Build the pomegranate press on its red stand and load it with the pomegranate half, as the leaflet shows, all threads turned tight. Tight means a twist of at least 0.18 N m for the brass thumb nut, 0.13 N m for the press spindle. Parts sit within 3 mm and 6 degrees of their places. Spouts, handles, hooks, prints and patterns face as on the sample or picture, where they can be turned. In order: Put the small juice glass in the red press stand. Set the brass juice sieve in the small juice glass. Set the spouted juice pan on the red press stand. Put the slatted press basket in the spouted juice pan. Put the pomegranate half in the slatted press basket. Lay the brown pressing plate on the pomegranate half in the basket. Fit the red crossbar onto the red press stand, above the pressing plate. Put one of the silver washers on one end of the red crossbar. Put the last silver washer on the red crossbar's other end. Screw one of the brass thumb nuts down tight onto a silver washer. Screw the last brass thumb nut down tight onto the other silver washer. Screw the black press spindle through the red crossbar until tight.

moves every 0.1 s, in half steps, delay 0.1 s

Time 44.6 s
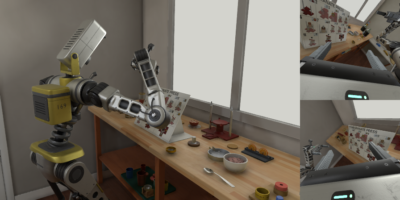C513 R495537566507538592598517486110e509575476 L429576629588522458468463413110e335614626

hold
R500496500 L500494500
R500482500e500482500 L500482500e500482500
R500464500e500466500 L500466500e498464499
R500452500e500452497 L500454500e500456500
R500448500e500444494 L500448500e502454507
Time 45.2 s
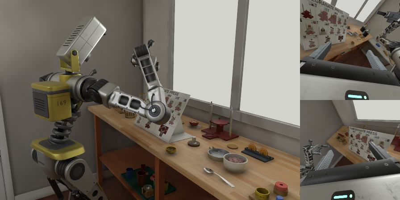C513 R495531566507538592598517486110e509570476 L429570629588522458468463413110e335610626

R500452500e500450497 L500452500e502456504
R500458500e500460500 L500458500e500458500
R500462500e500464503 L500462500e500460497
R500470500e500474506 L500468500e498464493
R500484500e499488507 L500484500e497476492
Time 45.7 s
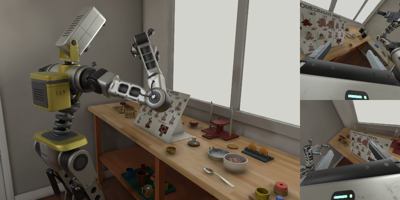C513 R495519566507538592598517486110e509557475 L429558629588522458468463413110e335597627

L500496500
hold
hold
R500498500
R500498500500500500467
